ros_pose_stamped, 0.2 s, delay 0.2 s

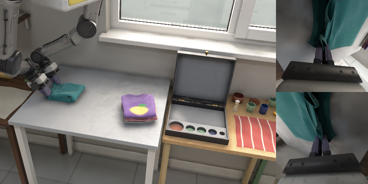R 285 -95 33, -49 -13 -86, 81 31 -51, 7. L 241 18 35, -45 -23 -86, -81 -30 50, 5. Base. Camera -790 835 895, 42 -72 -56, -85 -53 4
right_pose: {position: {x: 0.2852, y: -0.0949, z: 0.0333}, orientation: {x: -0.552, y: -0.791, z: 0.202, w: 0.169}}
right_gripper: {position: 0.0066}
left_pose: {position: {x: 0.2412, y: 0.0180, z: 0.0346}, orientation: {x: 0.796, y: -0.545, z: -0.128, w: 0.229}}
left_gripper: {position: 0.0047}
base: {forward: 0.0000, left: 0.0000, turn_left: 0.000}

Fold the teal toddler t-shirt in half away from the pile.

right_pose: {position: {x: 0.2849, y: -0.0955, z: 0.0288}, orientation: {x: -0.552, y: -0.791, z: 0.202, w: 0.169}}
right_gripper: {position: 0.0156}
left_pose: {position: {x: 0.2413, y: 0.0179, z: 0.0304}, orientation: {x: 0.796, y: -0.545, z: -0.128, w: 0.229}}
left_gripper: {position: 0.0157}
base: {forward: 0.0000, left: 0.0000, turn_left: -0.001}
